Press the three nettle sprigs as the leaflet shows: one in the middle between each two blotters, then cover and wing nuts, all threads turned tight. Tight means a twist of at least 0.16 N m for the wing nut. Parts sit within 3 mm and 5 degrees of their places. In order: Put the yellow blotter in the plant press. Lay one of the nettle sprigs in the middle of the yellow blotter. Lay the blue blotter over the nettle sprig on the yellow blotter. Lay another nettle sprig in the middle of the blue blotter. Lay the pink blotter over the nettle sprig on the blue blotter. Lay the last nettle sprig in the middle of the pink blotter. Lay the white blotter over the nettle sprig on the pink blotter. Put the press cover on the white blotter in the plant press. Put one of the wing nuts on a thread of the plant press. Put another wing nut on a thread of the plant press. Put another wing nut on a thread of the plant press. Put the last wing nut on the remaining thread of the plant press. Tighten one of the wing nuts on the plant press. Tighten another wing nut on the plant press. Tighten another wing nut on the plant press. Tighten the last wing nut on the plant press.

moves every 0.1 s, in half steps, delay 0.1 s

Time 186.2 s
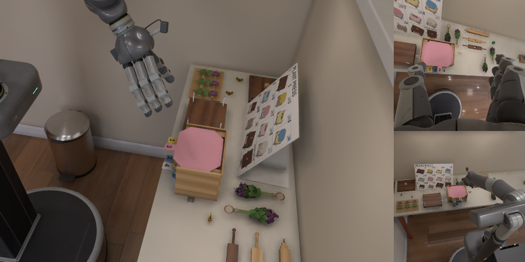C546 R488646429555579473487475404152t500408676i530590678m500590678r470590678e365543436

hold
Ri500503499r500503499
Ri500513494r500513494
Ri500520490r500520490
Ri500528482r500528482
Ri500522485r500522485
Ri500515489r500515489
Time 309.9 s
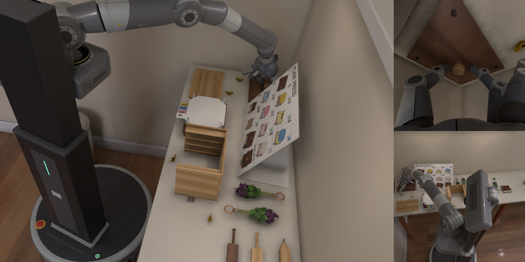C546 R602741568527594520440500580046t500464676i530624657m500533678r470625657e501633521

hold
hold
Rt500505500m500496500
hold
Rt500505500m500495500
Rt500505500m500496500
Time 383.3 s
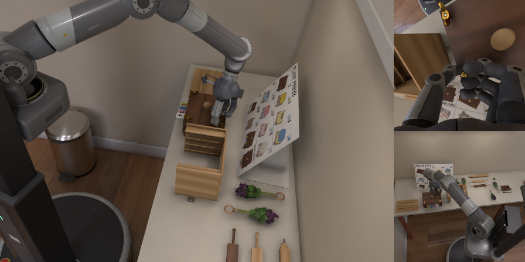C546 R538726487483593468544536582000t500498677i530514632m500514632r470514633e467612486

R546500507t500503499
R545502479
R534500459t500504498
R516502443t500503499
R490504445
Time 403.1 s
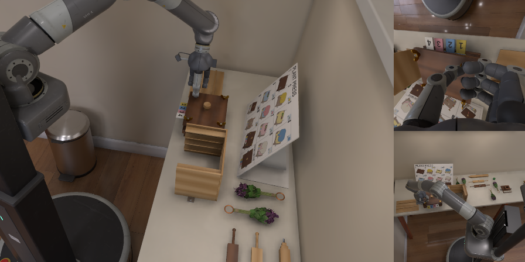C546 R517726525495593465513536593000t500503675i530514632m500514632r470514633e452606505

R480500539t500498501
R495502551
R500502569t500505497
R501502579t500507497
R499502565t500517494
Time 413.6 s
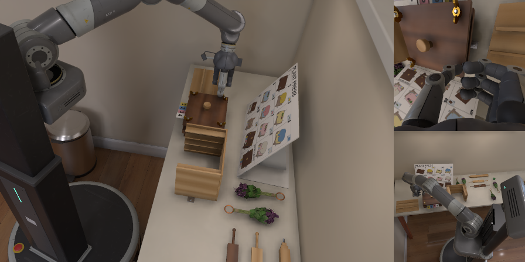C546 R545726531495593464513536592000t500496677i530514632m500514632r470514633e470616516

R546500467t500505498
R527502450
R502504445
R476502459t500498501
R456500478t500497502
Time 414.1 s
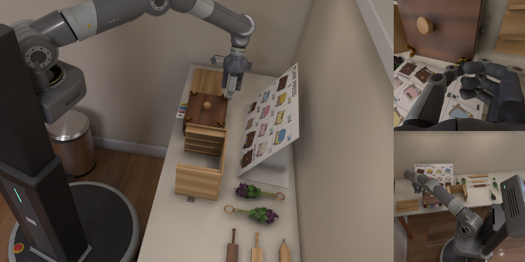C546 R553726525495593464513536592000t500504674i530514632m500514632r470514633e474620511

R454500503t500496502
R463500524t500496502
R481500539t500497501
R496500553
R502502568t500505498
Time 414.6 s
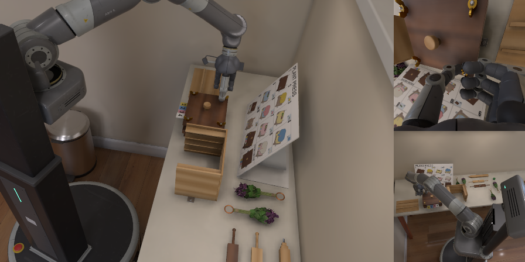C546 R545726524495593464514536592000t500494679i530514632m500514632r470514633e471612513

R503502576
R501502564t500519494
Rt500532489
R497500535t500540487
Rt500545483
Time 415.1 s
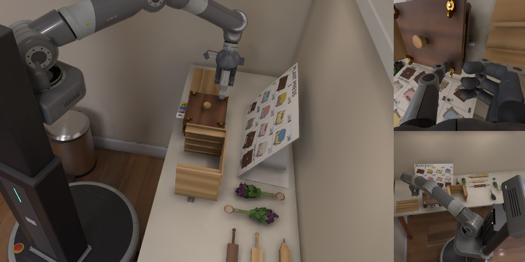C546 R546726532494593463514538592025t500466686i530514632m500514632r470514633e471621517

R494500529t500547483
R487500492t500551479
R478500463t500552478
R484500490t500545477
R494500539t500533480
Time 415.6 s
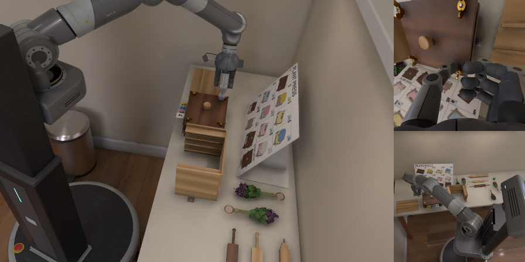C546 R545726526495593463513537592000t500491680i530514632m500514632r470514633e470613515

R499500573t500531479
R501500587t500533478
R499500577t500540475
hold
R495500559t500549473
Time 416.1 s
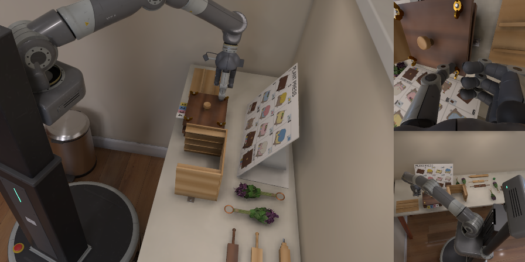C546 R545726529494592462515538591012t500479683i530514632m500514632r470514633e471619516

Rt500550471
R495500551t500550472
R492500517t500550471
R489500479t500550472
R488498459t500546472
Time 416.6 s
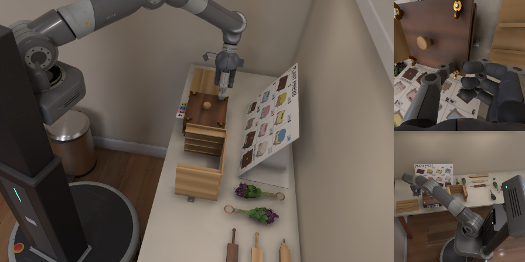C546 R545726529494592462514538591011t500480683i530514632m500514632r470514633e471617516

R492492459t500534475
R495464479t500525477
R498434498504500497500t500518482
R493422507513498492500t500511489
R484430502520496485500t500494507
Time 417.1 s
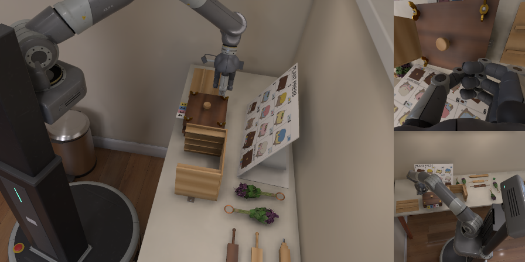C546 R543720519496594465513535593000t500524657i530514632m500514632r470514633e469604511

R476434500526496482500t500482516
R468440505526496482500t500479516
R462446506526496482500t500482512
R454454507526496482500t500488507
R452456503526498482500t500493504
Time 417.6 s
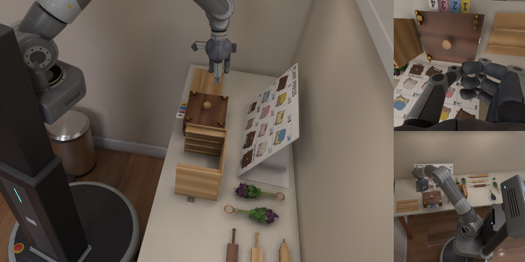C546 R537703521513598487513511598000t500507672i530514632m500514632r470514633e455576499

R450460501526498482500
R451462497526498482500
R456466492524500482500
R475480494515500490500
R492494499
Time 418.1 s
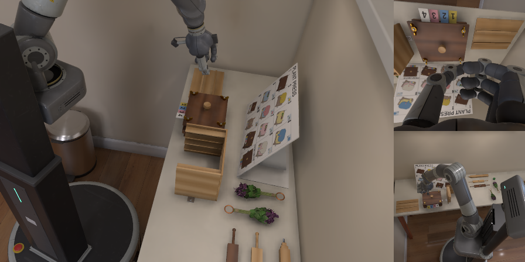C546 R524691521531595511512485598000t500501675i530514632m500514632r470514633e438558484

hold
hold
Rt500499501i500500501m500500501
Rt500486505i500504513m500504513r500505513
Rt500458511i500524537m500524537r500525537
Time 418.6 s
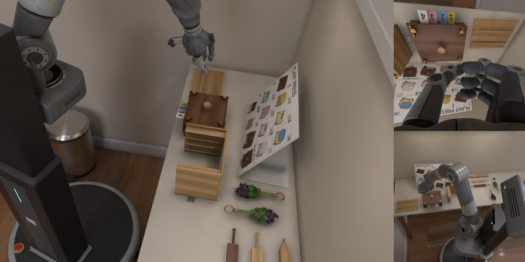C546 R523691521531594513511483598000t500501676i530514632m500514632r470514633e437557482

Rt500431506i500556545m500556545r500557545
Rt500429500i500568531m500568531r500568531
R500500500t500441491i500549511m500550511r500549511
Rt500462490
Ri500511498m500511498r500510498
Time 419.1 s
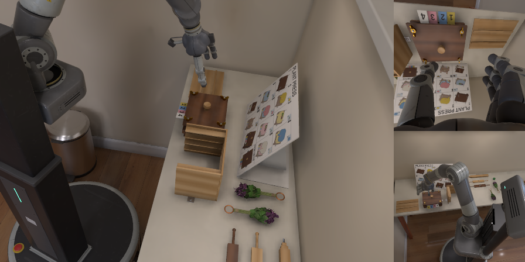C546 R523691521531594513511483598129t500428683i530580680m500580680r470580680e437557482

Rm500506499
Ri500505499
hold
hold
hold
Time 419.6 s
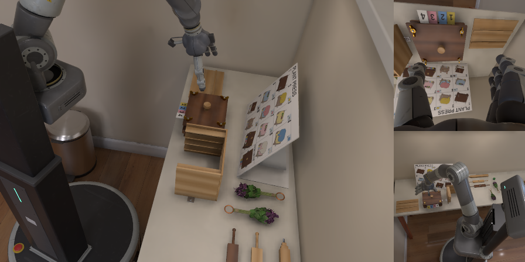C546 R523691521531594513511483598152t500408676i530591678m500591678r470590678e437557482

hold
hold
hold
hold
hold
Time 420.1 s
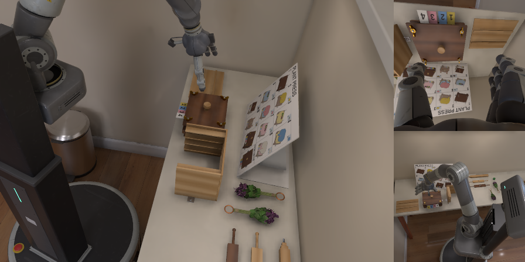C546 R523691521531594513511483598152t500407676i530591678m500591678r470590678e437557482

hold
hold
hold
hold
hold
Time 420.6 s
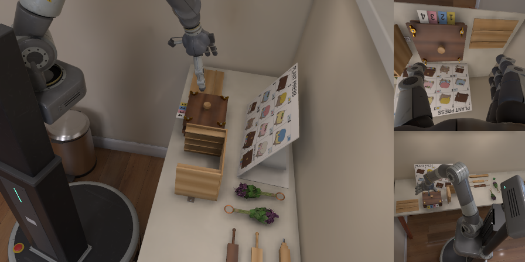C546 R523691521531594513511483598152t500407676i530591678m500591678r470590678e437557482

done
